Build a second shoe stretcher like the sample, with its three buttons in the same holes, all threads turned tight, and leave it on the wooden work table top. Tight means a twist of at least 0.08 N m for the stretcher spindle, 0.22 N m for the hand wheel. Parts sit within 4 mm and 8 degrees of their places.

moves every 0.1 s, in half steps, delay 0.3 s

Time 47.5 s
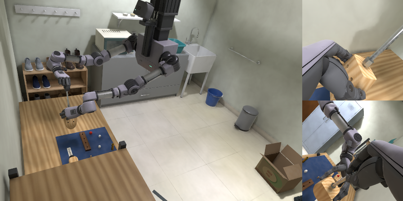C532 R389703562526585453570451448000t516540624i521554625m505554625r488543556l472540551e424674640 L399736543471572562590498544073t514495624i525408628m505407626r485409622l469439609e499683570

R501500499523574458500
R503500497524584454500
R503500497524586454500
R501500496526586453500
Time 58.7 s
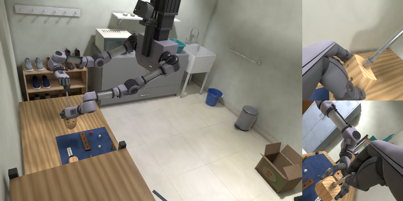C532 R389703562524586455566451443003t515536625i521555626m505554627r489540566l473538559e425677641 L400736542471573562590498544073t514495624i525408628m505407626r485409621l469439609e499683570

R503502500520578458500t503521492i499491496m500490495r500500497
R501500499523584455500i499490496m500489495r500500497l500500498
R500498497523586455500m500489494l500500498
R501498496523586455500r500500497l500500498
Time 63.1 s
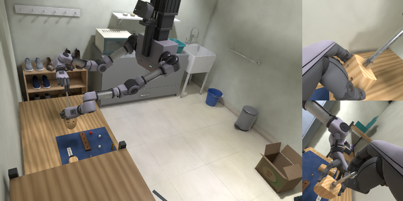C532 R389704562523586455555450433015t515531624i522562625m505562625r489540566l473538559e427684644 L399736542470573562590499544073t514495624i525408628m505407626r485409621l469439609e499683570

hold
hold
Rt500502500i500498500m500498500
R500500500501502499500t500505500i500495500m500495500
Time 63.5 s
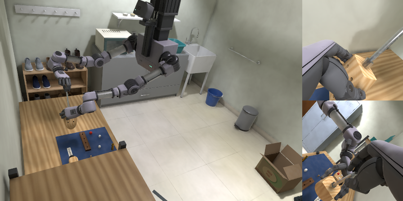C532 R389704562524586454568452445015t515531624i522562625m505562625r489540566l473538559e424675640 L400736543471573562590498544073t514495624i525408628m505407626r485409621l469439609e499683570

Rm500495500
R500500500501502499500t500505500i500495500m500495500
R499500501501502499500t500504500i500495500m500495500
R499500501501502499500t500505500i500495500m500495500
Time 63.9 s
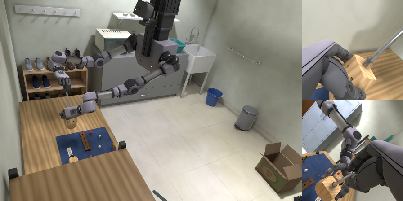C532 R389704562524586455567452444008t515535624i521558625m505558625r489540566l473538559e424676641 L400736542471573562590498544073t514495624i525408628m505407626r485409621l469439609e499683570

Rt500499500i499495500m500500499
R499500499501508496500t501508497i500497498m500496497
R500500497508534483500t502517494i500494497m500492496r500501498l500500498
R501500499516560468500t502518494r500500497
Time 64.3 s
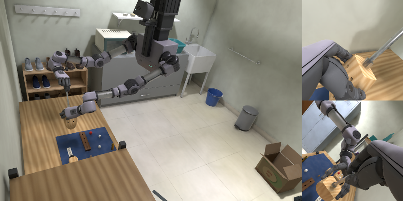C532 R389704563524586455566451443003t515536625i521554626m505555626r489540566l473538559e425676641 L400736542471573562590498544073t514495624i525408628m505407626r485409621l469439609e499683570

R504500501521576460500t502517494i499493498m500492497r500500497l500500497
R501500499523584455500t502518493i499492497m500491496r500500497
R500500497523586455500t502519492i499490496m500489495r500500497l500500498
R500498497524586454500t502520492l500500498
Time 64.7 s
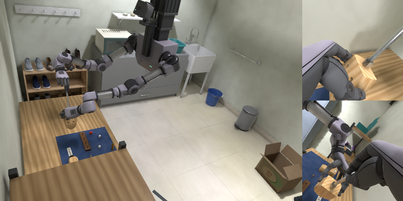C532 R389704562524586455528450418001t515539624i521554625m505555626r489540563l473538557e431693648 L400736543471573562590498544073t514495624i525408628m505407626r485409621l469439609e499683570

R500498497524586454500r500501497l500500498
R500498497526588455500m500489494l500501498
R500500497526588455500
R500500497527588454500r500501498l500501498
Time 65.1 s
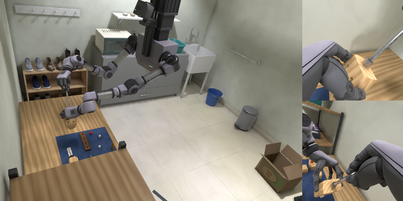C532 R389703562525586455456469416000t515539624i521553625m505555626r489540560l473538554e446705647 L399736543471573562590498544073t514495624i525408628m505407626r485409621l469439609e499683570

R498500496526586455500
R498498496526586455500
R500498497527588454500r500501499l500501499
R499498499528586453500
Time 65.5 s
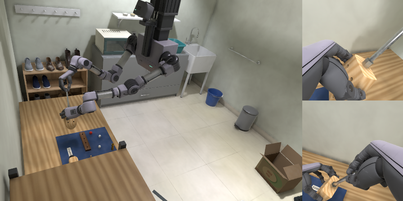C532 R389704562525585454408505460000t515539624i521553625m505554625r488542557l473539552e458702634 L400736542471573562590498544073t514495624i525408628m505407626r485409621l469439609e499683570

R499500499528584455500
R499500499528584455500
R499498499527586454500
R497498500524584457500
